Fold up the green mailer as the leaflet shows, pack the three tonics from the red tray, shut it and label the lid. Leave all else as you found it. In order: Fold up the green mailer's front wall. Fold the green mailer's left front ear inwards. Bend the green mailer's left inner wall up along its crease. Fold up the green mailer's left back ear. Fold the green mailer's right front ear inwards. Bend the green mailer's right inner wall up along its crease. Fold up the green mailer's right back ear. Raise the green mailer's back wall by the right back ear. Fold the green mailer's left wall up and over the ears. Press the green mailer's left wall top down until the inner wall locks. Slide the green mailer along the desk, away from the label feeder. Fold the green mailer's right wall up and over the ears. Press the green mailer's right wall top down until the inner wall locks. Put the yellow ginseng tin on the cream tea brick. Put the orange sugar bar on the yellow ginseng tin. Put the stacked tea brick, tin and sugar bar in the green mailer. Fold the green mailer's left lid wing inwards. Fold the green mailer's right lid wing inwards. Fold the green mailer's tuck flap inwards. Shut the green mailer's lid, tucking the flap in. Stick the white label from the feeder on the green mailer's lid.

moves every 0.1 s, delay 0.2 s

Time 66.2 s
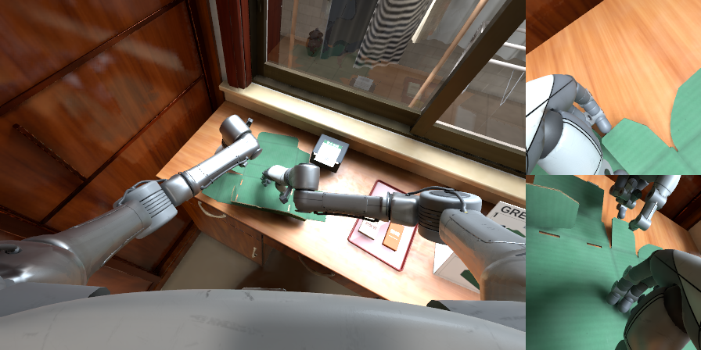C559 R511705359500600501431499573061t512512634i525589635m506589635r489589631e598621297 L473699382533593488588464468028t515479622i516417624m507453581r489456572e436628303 E502558

L506496498499501497500
L511489497499501495500
Rt501508500 L516485496498500494500i501508499
L520486495497499493500
R501509498i500501500 L523491495496498491500
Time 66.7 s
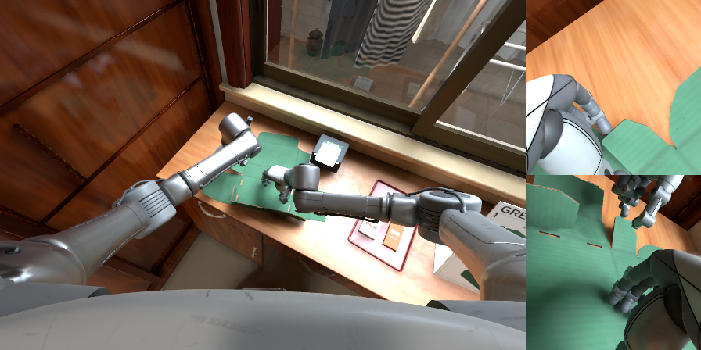C559 R511705359500600501431499573059t513513633i525589635m506589635r489589631e598621297 L475695381537592487586461468026t515479622i517420622m507453581r489456572e435628303 E502558

L524496495496496490500i500501501
L524502495497494492500i499497502
Rt501506500m500501501 L526507495498493495500i499495503
L523513496499493497500i498492503
L520516496500495499500i499493502
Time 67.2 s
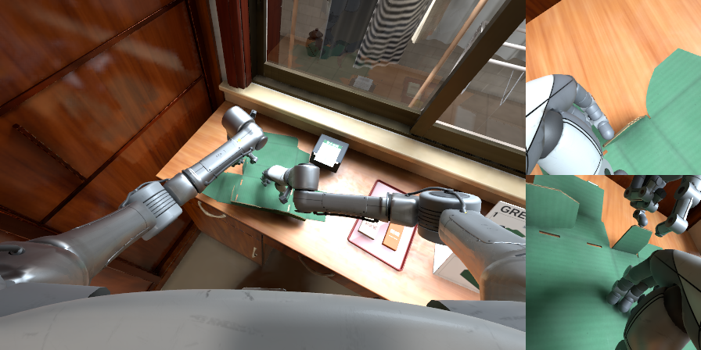C559 R511705359500600501431499573059t513514634i525589635m506589635r489589631e598621297 L487692379549586486582449476022t515479622i518429621m507453581r489456572e441629302 E502558

Ri500500501 L515517496500497500500
Rm501500502 L512516497i499496500
Ri500499500 L509515498
Rt501505501 L505514498e506498502
L502510498i500499500
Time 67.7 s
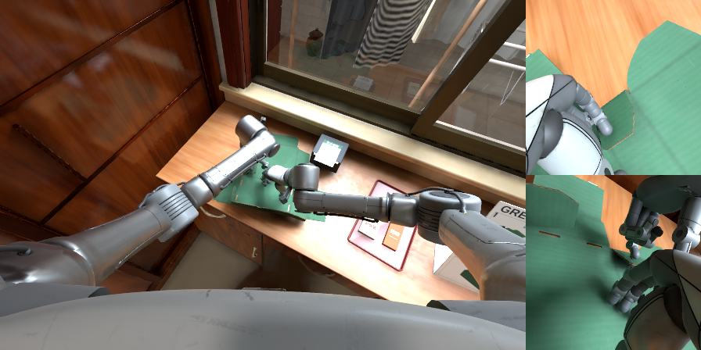C559 R511705359500600501432499573059t513514634i525589636m506589636r489589631e597621297 L496700378551585488583447482027t515479622i516419624m507453581r489456572e449629302 E502558

Lt500499500
Rm500499501r500506499 L493492500500501500500t500498500i500499500
Rr500507499 L482474502500503501500i500500499
Rt501504500 L466473506502506504500i500501500
Rr500500501 L455487508503511508500
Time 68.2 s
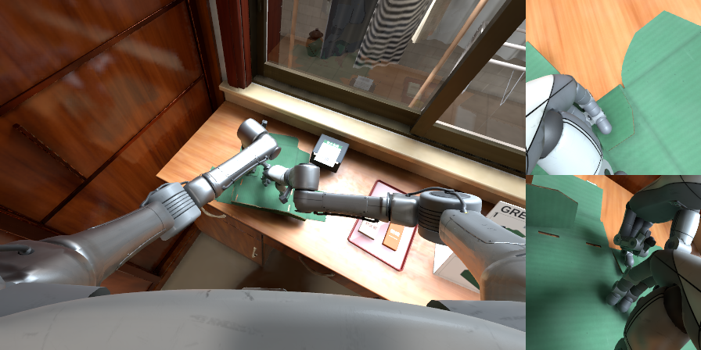C559 R511705359500600501432500573058t513514635i525588635m507589636r489589631e597621297 L495700378552584488582446481027t515479622i516418624m507453581r489456572e446629302 E502558

Rr500498500 L463498506502510508500
Rt501504499r500498500 L482500503i500501500
hold
hold
Rm500501501
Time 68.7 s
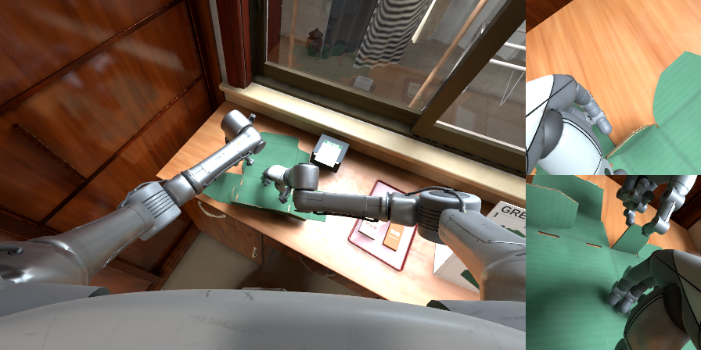C559 R511705359500600501432499573059t512513634i525588635m506588635r489589631e598621297 L480695380543589485584455470026t515479623i517420624m507453581r489456572e437628302 E502558

hold
hold
R501491498 L499484498501503500500e491498502
R502474497499503500500e512487508 L499471496503508501500e483498501
R503469497499515501500t500499501m500499500 L497472491507520503500e474500495
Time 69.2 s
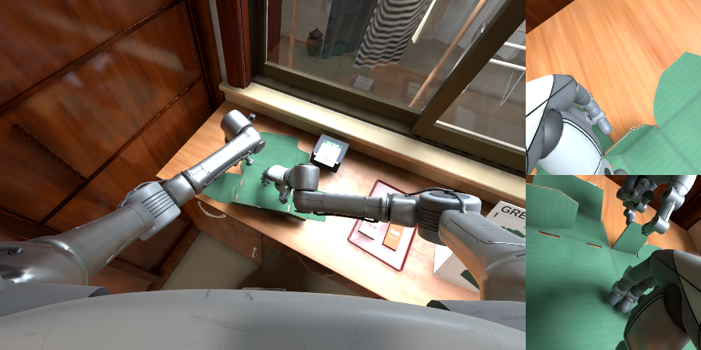C559 R511705358500600501432499573058t513514634i525588635m506589635r489589631e598621297 L480694380542589485584455470026t515479623i517420624m507453581r489456572e436628302 E502558

R507477493498527502500t499497500m500499499 L495482484510531504500e466502490
R509484490497535502500t499496500 L494488481512536504500e460501487
R510486491497538502500 L494490481513537504500e459497488
R510487492498539502500 L494492482512537505500e458494488
R509488493498539502500 L494492482512537505500e458491489
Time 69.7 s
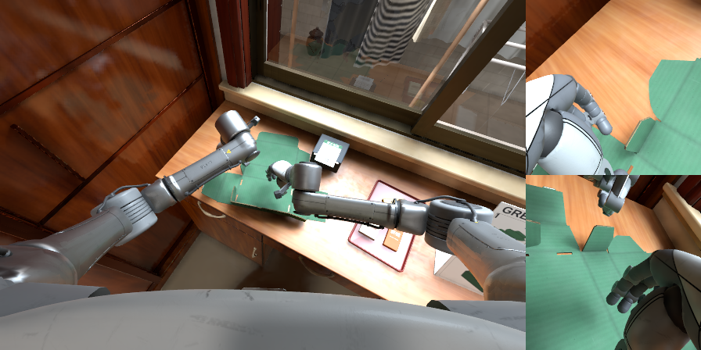C559 R515692355496600497472501596058t513514634i525588635m506588635r489589631e600627288 L478683373527595484558471424026t515479623i517420624m507453581r489456572e418629297 E502558

R509487492498539501500 L494492481512537504500e458489489
R510487491497539501500 L494491481512537504500e458485489
R510487491497539501500 L493491480512537504500e459482490
R510487491498539501500 L493491480512537504500e460479491
R510487492498539501500 L494491480512537504500e461477492
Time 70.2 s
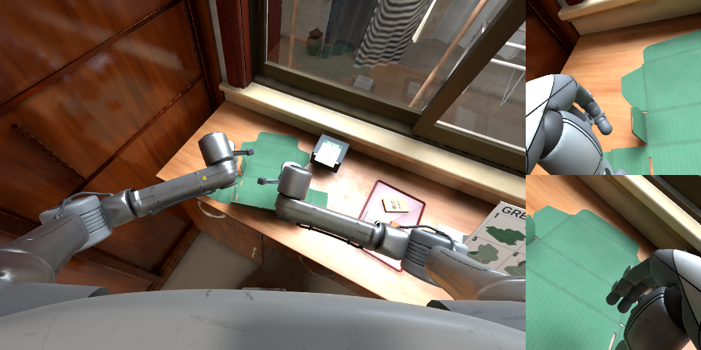C559 R520686352489599498540507591059t512513634i525588635m506588635r489589631e588638277 L474679364509599494500494400026t515479623i517420624m507453581r489456572e397622291 E502558

R509488492497536501500 L494492482512535504500e466476494
R506492494498523501500 L496495488507523502500
L499498494
hold
R501500500500500499500
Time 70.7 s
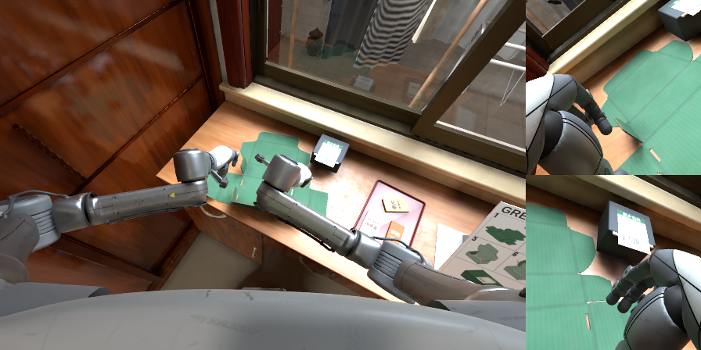C559 R524681349486599501578511562059t512513634i525588635m506588635r489589631e576642273 L472676358503600507455507411026t515479623i517420624m507453581r489456572e384614288 E502558

R501499499
hold
hold
hold
L502499499
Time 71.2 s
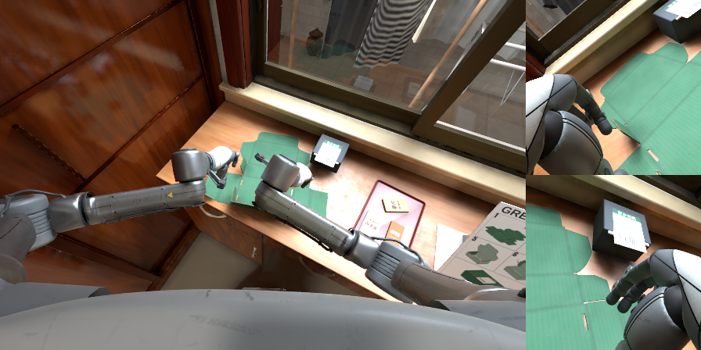C559 R524681349487599501578510562059t512513634i525588635m506588635r489589631e575642273 L472676358503600506455507411026t515479623i517420624m507453581r489456572e384613288 E502558

hold
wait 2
Lt500501500i500499501
Lt499506506i501492508m499499512r500501505
Lt496516511i502480512m499490533r499499526
Lt495526510i504473509m499460550r498471554
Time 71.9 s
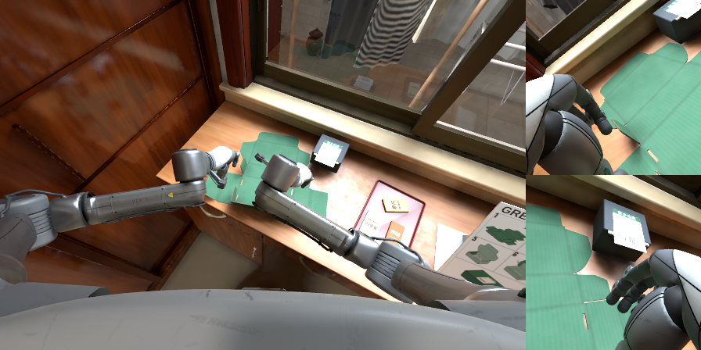C559 R524681349487599501578510562059t512513634i525588635m506588635r489589631e575642273 L472676358503600506455507411032t514482626i517414629m506453587r489457575e384614288 E502558

Lt496524505i506479503m501444542r499441553
Li504492500m501452521r500439532
Lt499507499i504496500m501472503r501456507
Lm500485500r501481499
Lm500491500r501491499
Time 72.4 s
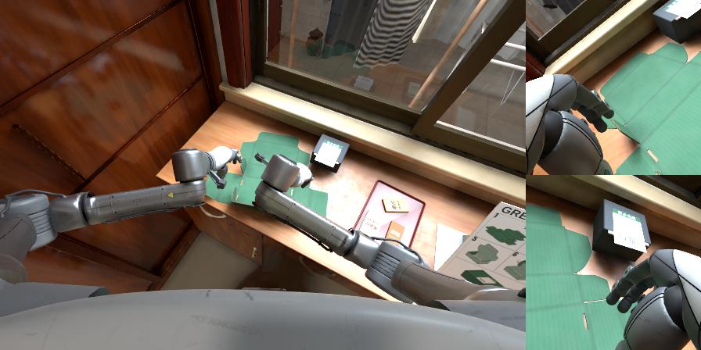C559 R524681349487599501578510562059t512513634i525588635m506588635r489589631e575642273 L472676358503600506455507411099t509509634i523390635m506397635r488396632e384614288 E502558

Lr500496499
Ri500501500m500499500
Rt499495501i498507501m499489497r500493499
Rt498486501i495516501m499468478r499472487
Rt497480500i494519500m500462457r500459466
Rt497482499i493516498m501472452r501463451
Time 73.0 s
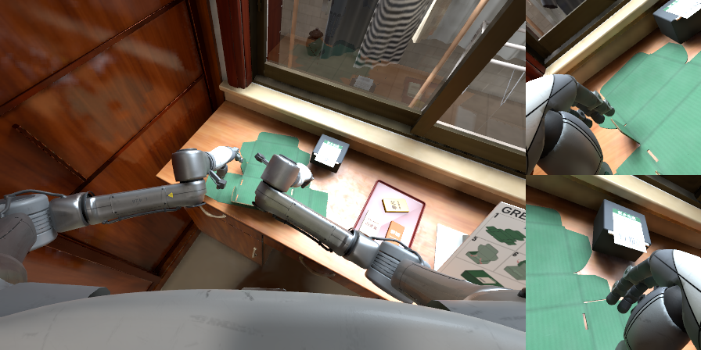C559 R524681349487599501578510562060t512511634i524592636m506582634r488585630e575642273 L472676358503600506455507411104t509510633i524388635m506388635r488387631e384614288 E502558

Rm501489471r502482455
Ri498503499m501497489
Rm500500495
Rr500500497
R509498487t501506501i500496501 L502500497500500499500t501495501i500505501m500504500r500504500
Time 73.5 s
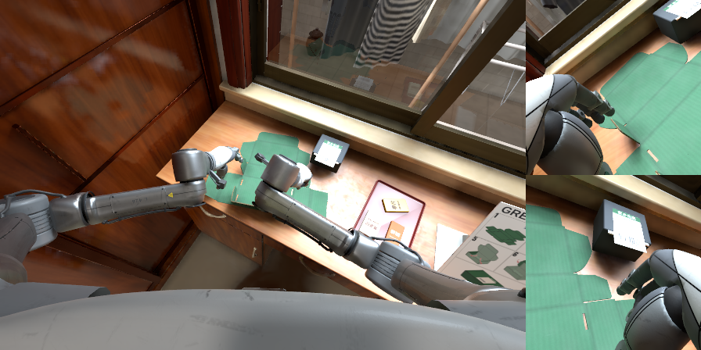C559 R524681349487599501578510562072t509490633i516611635m507546583r489543573e575642273 L472676358503600506455507411104t509510633i524388635m506388635r488387631e384614288 E502558

R525496466500499500500t502510501i500492501 L503500495499499497500t501492501i500508501m500507500r500508500
R529496461t502512501i500490501 L505501493499498496500t502489500i500511500m500510500r500510500
R518497476500499500500t502511500i500490500 L506500492499497496500t502490500i500510500m500511500r500511500
Rt502511497i500490499 L506501493498497496500t502491500i500510500m500511500r500511500
Rt503511493i500489495 L504502495498498496500t501491500i501510500m500511500r500511500
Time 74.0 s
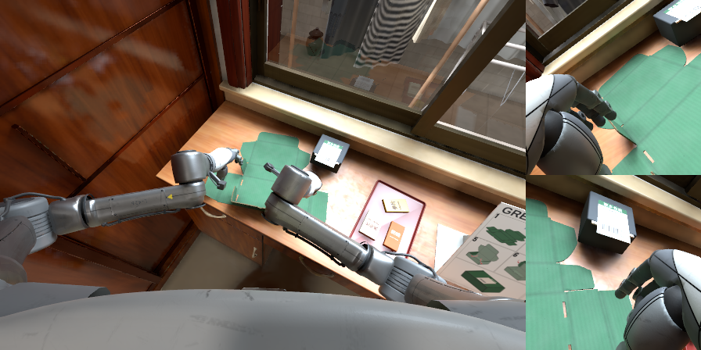C559 R532680338486599501577510563057t510501634i516602636m506547581r489543572e583644263 L473677356507600505457508410086t510500634i524398636m506396635r489396631e384615286 E502558

Rt503510491i500490492 L504503495498498495500t502490500i501510500m500511500r500511500
Rt503510491i500490490 L505502494498498495500t502490500i500510500m500511500r500511500
Rt501504495i500491492 L506501492498497495500t502490500i500510500m500511500r500511500
Rt501502497i500496496 L506501492498497496500t502490500i500511500m500511500r500511500
Ri500497499 L505501493498498496500t502491500i500511500m500511500r500511500
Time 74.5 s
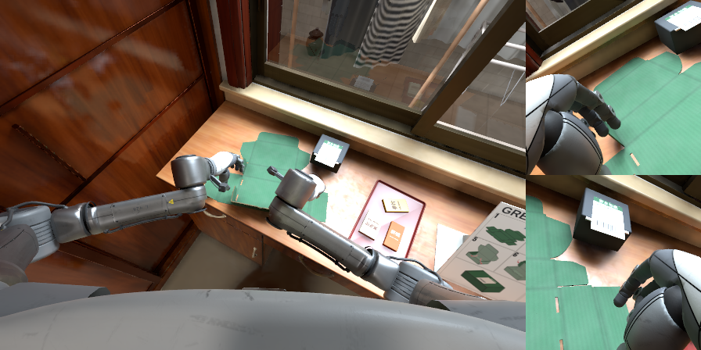C559 R533680338487599500577510563031t514518624i517584626m506547581r489543572e584644262 L476678353515599502461507408056t513486634i525414636m506413635r489413631e385618282 E502558

Ri500499500 L504502494498498496500t501491500i500506500m500505500r500505500
Rt500502500 L505502493499498495500t500498500i500505500m500505500r500505500
Rt499500502i500498499 L505502493499497495500t500497500r500502500
Rt500505501i501494498m500500498r500501498 L505502493498497496500i500503499m500501499
Rt500502500i500501500m500500499r500500499 L505501493498498496500t501488498i499507498m500503499
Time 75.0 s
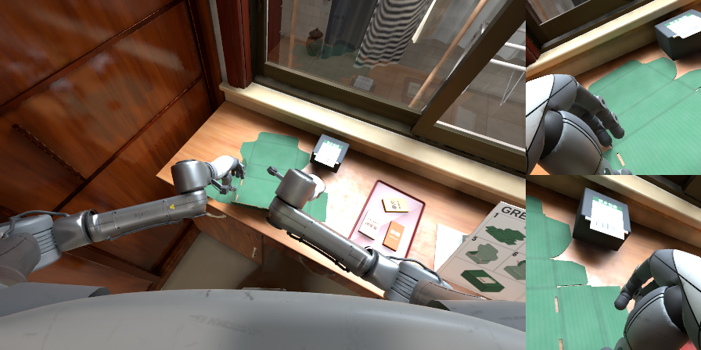C559 R533680338487599500577510563028t515519622i517580624m506547581r489543572e583644263 L479679350523597499466508406033t514475634i525426636m506425635r489425631e385622278 E502558

Rt500503499i500498500r500500499 L506501493498498495500t500499500i500499500m501500500
Rt500500499i499504501m500500501r500500501 L505502493498498495500t500496499i500502500m500501500
L505502493498497496500t499504501i500496501m500499501
L505502493499497496500
L505502493499498496500
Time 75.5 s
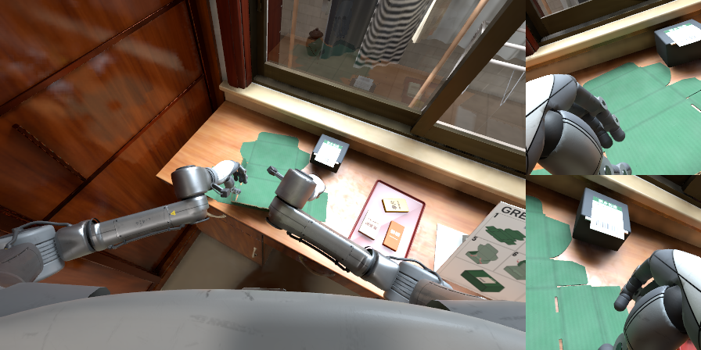C559 R532680338487599500577510563025t515522622i517579623m506547580r489543571e583644263 L482680347531595497471506405025t515469633i525429635m507427635r489426631e386624274 E502558

L505502493498498495500
L505501493498497495500
L505502493498497496500
L505502493498498496500
L505502493498498495500
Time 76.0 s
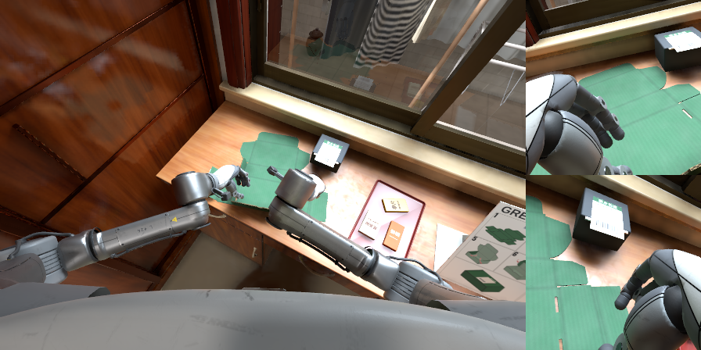C559 R532680338487599500577510563026t515522622i517581623m506547580r489544571e583644263 L484681344539592495476506403028t515472634i524427636m506427636r489426631e388628269 E502558

L504501495499498496500
hold
hold
hold
hold
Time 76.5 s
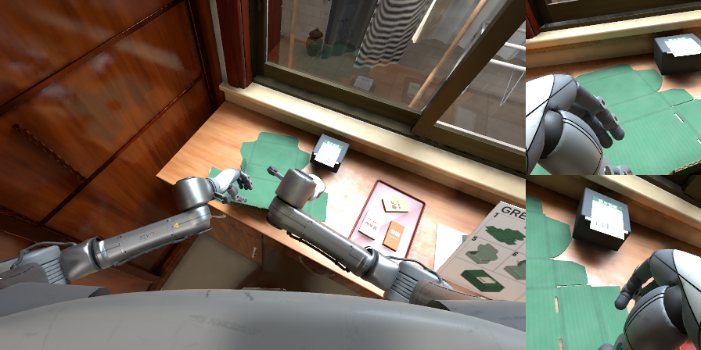C559 R532680338487599500577510563026t515522622i517581623m506547580r489544571e583644263 L486682342544589495479505402028t515472634i524427636m506427636r489426631e389630266 E502558

hold
R502500499
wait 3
L503501496499499498500
R500499499 L504502494498498497500
L506504493498498496500
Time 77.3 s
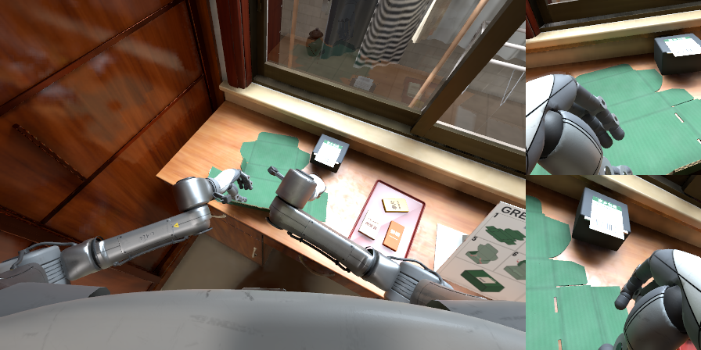C559 R533680338487599500577510563026t515522622i517581623m506547580r489544571e584644263 L486682342545589495479505402028t515472634i524427636m506427636r489426631e389630266 E502558

L507507494499498497500
L510516495e511510495
L512524496500500499500
L513529497
L513527496
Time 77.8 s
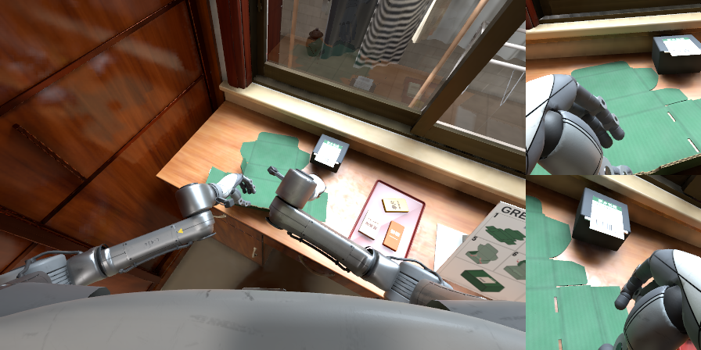C559 R533680338487599500577510563026t515522622i517581623m506547580r489544571e583644263 L490687339549587494482503402028t515472634i524427636m506427636r489426631e394634263 E502558

L509517496
hold
hold
Lt500498500i500502500m500502500r500501500
Lt501495500i500505500m500506500r500504500
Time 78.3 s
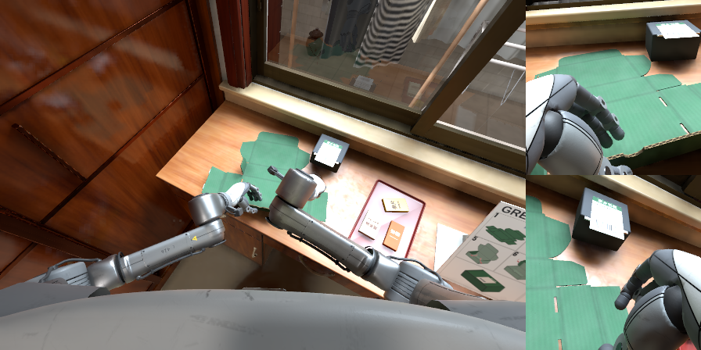C559 R533680338487599500577510563026t515522622i517581623m506547580r489544571e583644263 L494697338550587494482503402029t515472634i524427636m506427636r489426631e399638260 E502558

Lt501495500i500505500r500504500
Lt501495500i500505500m500506500r500504500
Lt501496500i500506500m500506500r500504500
Lt501496500m500506500r500504500
Lt501496500i500506500m500506500r500504500
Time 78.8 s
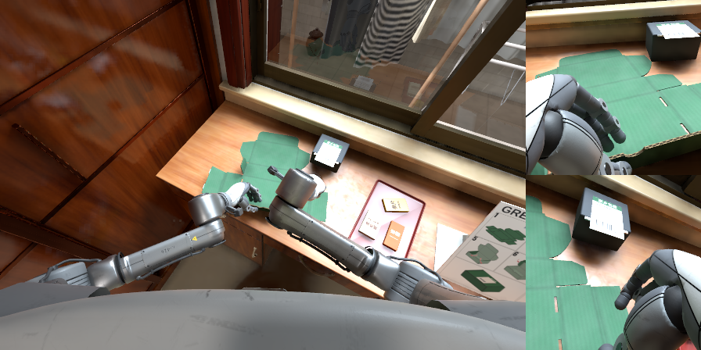C559 R533680338487599500577510563026t515522622i517581623m506547580r489544571e583644263 L494697338550587494482503402017t516467634i525433636m506433636r489430631e399638260 E502558

Lt501496500i500506500m500506500r500504500
Lt501496500i500506500m500506500r500504500
Lt501495500i500506500m500505500r500505500
Lt500497500r500505500
Lt502484494i498509496m500505497r500507500
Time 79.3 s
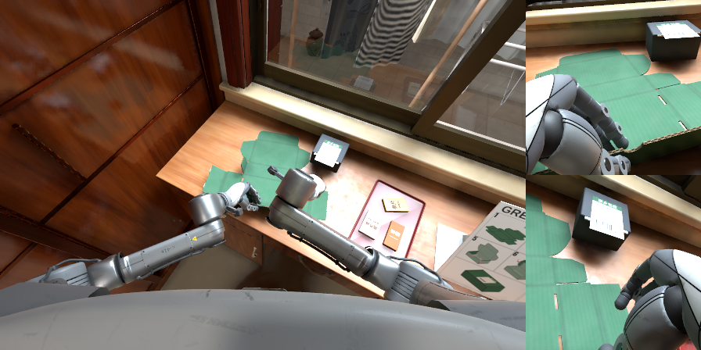C559 R533680338487599500577510563026t515522622i517581623m506547580r489544571e583644263 L494697338550587494482503402003t517461635i525442636m506442636r489437631e399638260 E502558

Lt504468485i497516491m499510494r500508500
Lt506457475i495522487m499514491r500507500
Lt505459476i495521488r500508497
Lt506459476i492521489m498514492r500509496
Lt505459476i494522488r500510495
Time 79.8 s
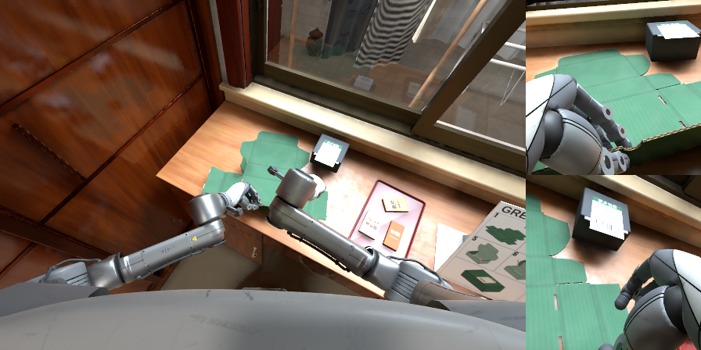C559 R533680338487599500577510563026t515522622i517581623m506547580r489544571e583644263 L494697338549587494482503402000t517458634i527446634m508444635r489443633e399638260 E502558

Lt505460477i495523488r501508496
Lt505460477i494524487
Lt505460477
Lt505460477r500507497
Lt505460476
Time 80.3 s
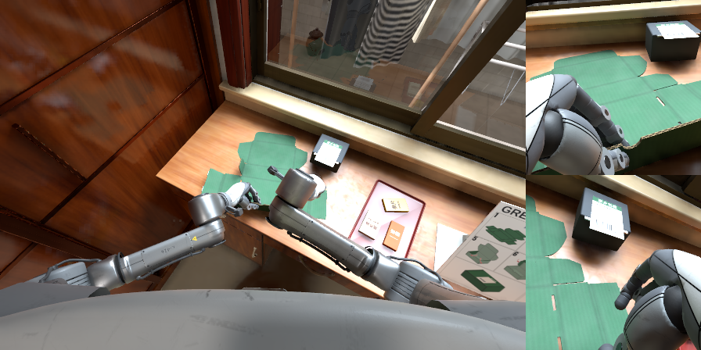C559 R533680338487599500577510563026t515522622i517581623m506547580r489544571e583644263 L494697338550587494482503402000t517457633i525445635m509445635r489445632e399638260 E502558

Lt505460476i494523487
Lt506460476m496514492
L501499500500499500500t506460477
L505499499500495500500t506460477
L508499498500490500500t506460477
L511498498500488500500t506460477m498514493r500508496
R501499499 L510499498500488500500t506460477i494523488
L507499498500492500500t505460477
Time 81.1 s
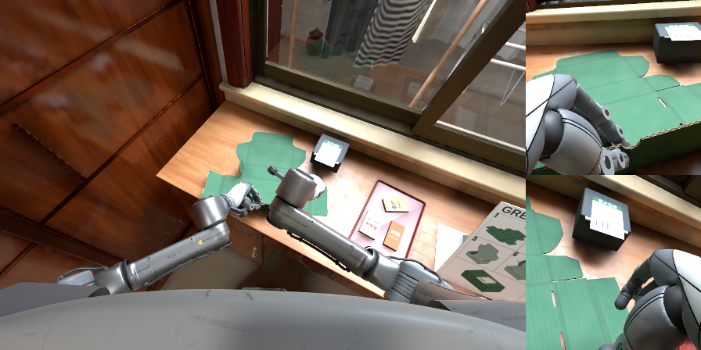C559 R533680338487599500577510563026t515522622i517581623m506547580r489544571e583644263 L497696338550586499493503400000t517458633i525445635m506445635r489445632e406642254 E502558

Lt505460477m502512493
Lt505460477i494524487
L499500500t505460477
Lt505460477
Lt505460477m502512493
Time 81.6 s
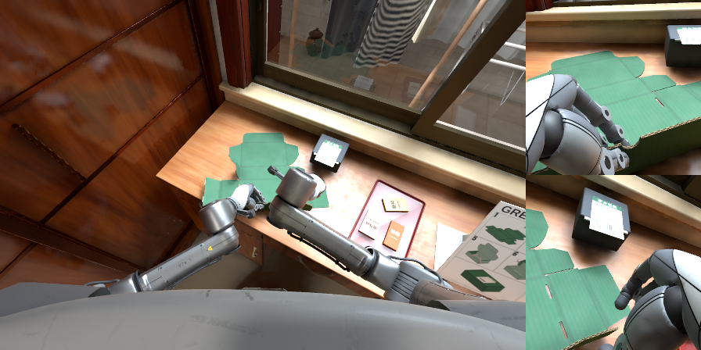C559 R533680338487599500577510563026t515522622i517581623m506547580r489544571e583644263 L499696338551586502499503400000t517458633i525445635m503445635r488446631e411645250 E502558

R508507492500501502500e509499492 L501499498500501501500t505460477
R521521480500504505500e522500473 L501499496500503501500t504460477
R529532474500505507500 L501499494500504500500t504460477
R526537477501505506500 L501499492500505500500t504460477
R517540487501503504500 L501502494t504460477
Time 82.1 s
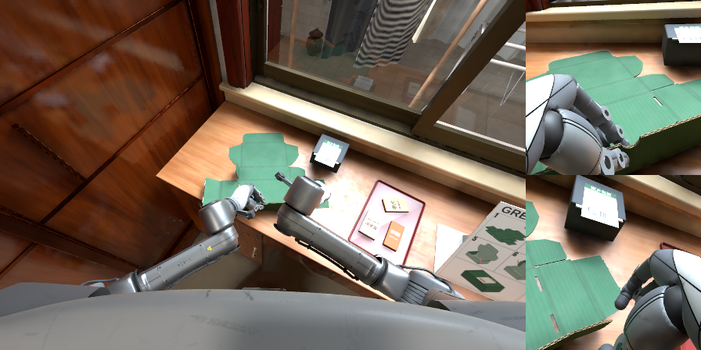C559 R539687332481598501579515559026t515522622i517581623m506547580r489544571e590644254 L499696337550586501496503400000t517457633i525444635m506445635r488446631e409644251 E502558

R507543497e503500491 L499509498500502501500t504460477i494525486
R505534510500501500500e498500507 L499511500t504460477
R510517525499503499500e496499520 L499510499t504460477
R507504537497506499500e488499531 Lt506460476i494524487m500512493r500504498
R497500540495511499500e474500539 L499510499499500501500t506460476
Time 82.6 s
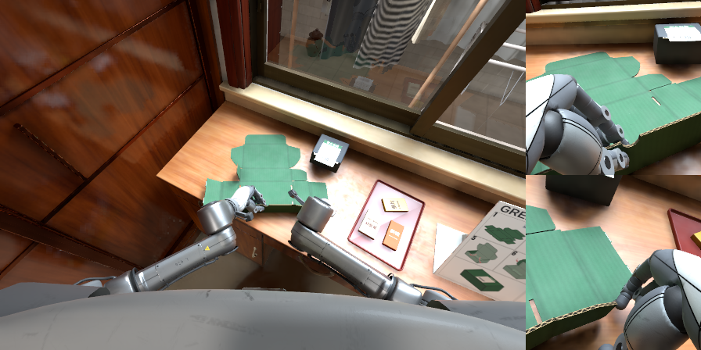C559 R545705335478598501581517556026t515522622i517581623m506547580r489544571e592644252 L499697337551586500492504400000t517457633i525444635m506446635r488447630e408643253 E502558

R483499534494515499500e460501541 Lt506460476
R471499525493516499500 Lt506460477
R463498511494516499500t500499500 Lt505460477
R459498495495515498500 Lt505460477
R465498483497512498500t499496500 Lt505460477
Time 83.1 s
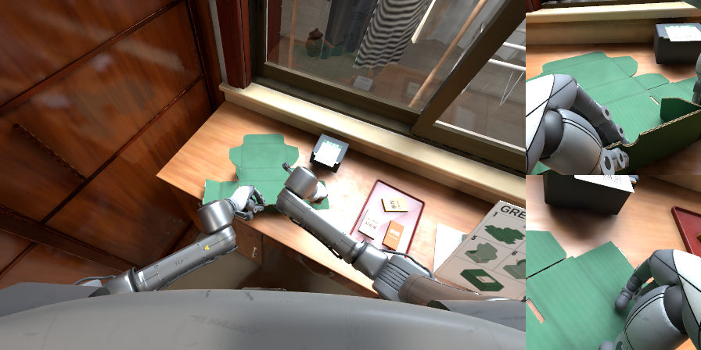C559 R534706348479598496593522530024t515523622i517581623m506547580r489544571e573644269 L499697337551586500493504400000t517457633i525444635m509446635r488447630e408643252 E502558

R474499479499507499500 Lt505460477
R485499482500503500500 Lt505460477
R490500489500501500500t499495500r500498500e496501496 Lt506459477
R499496502500499499500t499493500e503499505 Lt506458476
R509487515500496499500t498490501 Lt506458476r501505498
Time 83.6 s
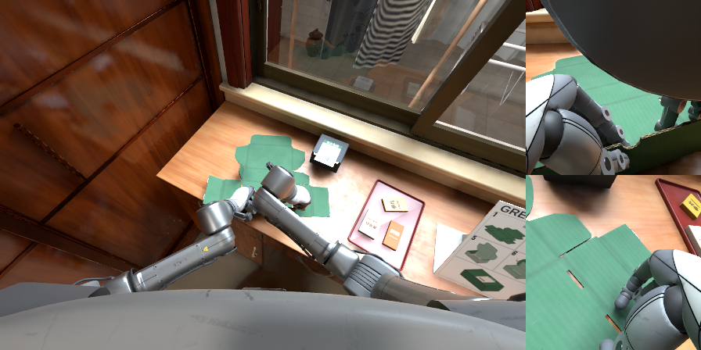C559 R526705342479598496596522520021t516527622i517581623m506547580r489544572e562646268 L498697337550586499492504400000t517459633i525446635m509446634r488446631e408643253 E502558

R518475521501494499500t499491501 Lt506459477
R523466518501493500500t499497500 Lt506459477
R519471511501494500500t500502500 Lt506459477
R510484505t501504500 Lt506459477
Lt506459477
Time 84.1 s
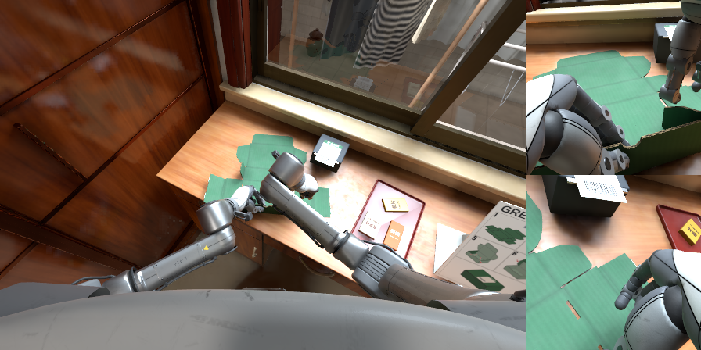C559 R533693350480598495593521529030t514517622i517581623m506547580r489543572e569644272 L499697337550586499492504400000t517458633i525446635m509446634r489446631e408643253 E502558

Lt506459477
Lt506459477
Lt506459477
Lt506459477
R501501500 Lt506459477
Lt506459477
Lt506459477
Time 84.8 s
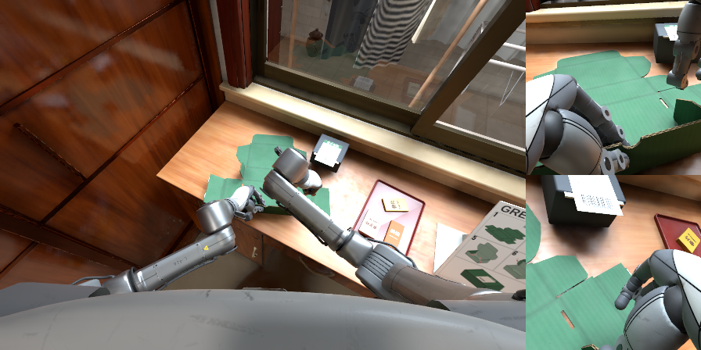C559 R534692350480598495593520529027t515521622i517581623m506547580r489543572e570644273 L499697337550586499492504400000t517458633i525446635m509446634r489446631e408643253 E502558

Lt506459477
Lt506459477
R502500500 Lt504468485i495517492m497509495r500504498
R508499498500499502500 L502508499t501488496i498506497m499503498r500501499
R515498495501499504500e517501491 L502506499t500501500i499500500m501500500r500499500
R519498493501500505500 L502504498i499499500m501499500
R520498493501500505500 L502502498i500499500r500499500
R519497492501500505500 L501497498t500500499i500499500m500499500r500499500
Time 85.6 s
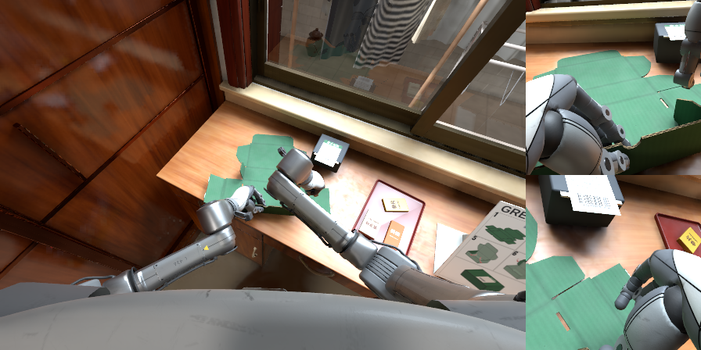C559 R538692349477597495592523530027t515521622i517581623m506547580r489543572e575644269 L499698337550587499492503400000t517460634i525445635m509445635r489445631e408643252 E502558

R518497492501500504500 L499493498t500501499i500498499m500498499r500497500e496497503
R517497492501500504500 L492481497500499500500t499505500i500492500m501492500r500492500e487494504
R518498492500500504500 L487470498501500500500t500503500i500495500m499493500r500494500e479490506
R518498492500500505500 L491470501503508503500t499505501i500493501m499492501r500492500
R517499493501500504500 L502478504505517507500t499506501i500493501m498493501r500492500
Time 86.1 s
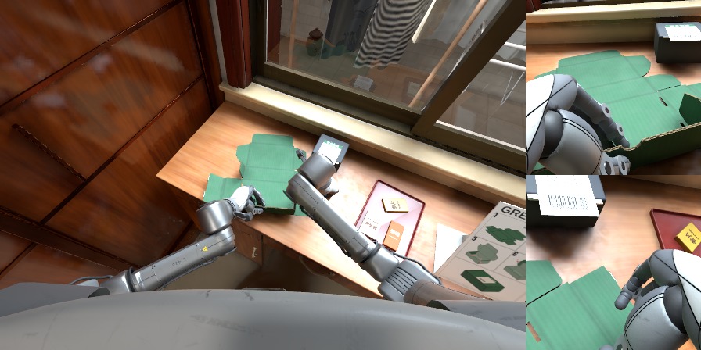C559 R546691345469595497590531531027t515521622i517581623m506547580r489543572e583645261 L497693335550587499493503400008t516464633i526440635m510440634r489439631e403641252 E502558

R516503495501500503500 L513487509507527511500t499508501i500489501m498491501r500490500
R515508497500500502500 L521494511509533514500t498510500i499488500m498489500r500489500
R513512498 L524496512510537515500t498511500i499488500m499489500r500489500
R512513498e510498496 L524497511510538515500t498511500i500489500m500489500r500489500
R512513497 L524496511509538515500t498511500i500489500m500489500r500489500
